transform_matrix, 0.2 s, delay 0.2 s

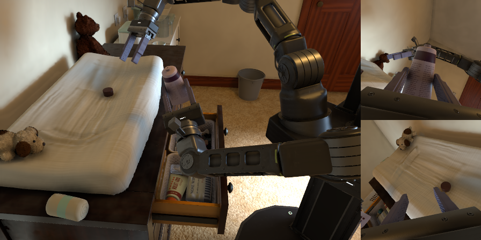R 388 -676 369, 67 18 -72, 9 -98 -16, 63. L 377 -422 350, -41 -82 39, -77 54 33, 61. Camera 852 166 746, -53 -63 -56, -77 64 0
right matrix: 0.736 0.092 0.670 0.388 -0.039 -0.983 0.178 -0.676 0.675 -0.157 -0.720 0.369; gripper: 0.063
left matrix: 0.481 -0.773 -0.415 0.377 0.164 0.543 -0.823 -0.422 0.862 0.328 0.388 0.350; gripper: 0.061

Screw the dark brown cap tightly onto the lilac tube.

right matrix: 0.831 -0.023 0.556 0.406 -0.027 -1.000 -0.001 -0.735 0.556 -0.014 -0.831 0.318
left matrix: 0.238 -0.811 -0.535 0.357 0.074 0.564 -0.822 -0.416 0.969 0.156 0.194 0.298; gripper: 0.058
